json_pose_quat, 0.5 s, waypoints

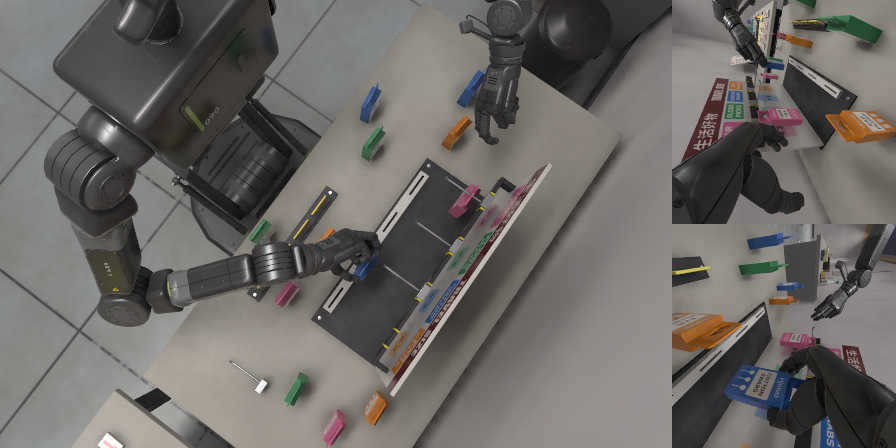R 419 -70 184, 74 1 -67, -2 100 0, 50, tips 15 15 124, 24 80 126, 7 80 125, -11 42 56, -22 42 51. L 477 341 203, 64 0 -76, 1 100 0, 70, tips 15 -4 124, 24 -89 125, 7 -89 125, -10 -40 66, -21 -39 59. Base. Camera 408 -158 1302, -8 11 -99, 81 59 0
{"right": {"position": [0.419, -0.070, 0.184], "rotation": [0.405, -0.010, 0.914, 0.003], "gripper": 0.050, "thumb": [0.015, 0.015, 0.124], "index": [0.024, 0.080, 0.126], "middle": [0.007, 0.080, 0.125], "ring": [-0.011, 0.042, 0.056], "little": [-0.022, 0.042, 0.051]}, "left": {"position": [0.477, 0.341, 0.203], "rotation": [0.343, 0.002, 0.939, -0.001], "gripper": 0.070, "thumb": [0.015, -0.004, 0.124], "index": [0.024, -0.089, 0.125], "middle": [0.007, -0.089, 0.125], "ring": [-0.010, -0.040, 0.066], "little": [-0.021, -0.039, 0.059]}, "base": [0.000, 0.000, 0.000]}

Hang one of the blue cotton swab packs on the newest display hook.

{"right": {"position": [0.430, -0.048, 0.189], "gripper": 0.035, "thumb": [0.016, 0.029, 0.122], "index": [0.023, 0.074, 0.124], "middle": [0.006, 0.073, 0.124], "little": [-0.021, 0.041, 0.052]}, "left": {"position": [0.478, 0.341, 0.203]}, "base": [0.000, 0.001, 0.000]}
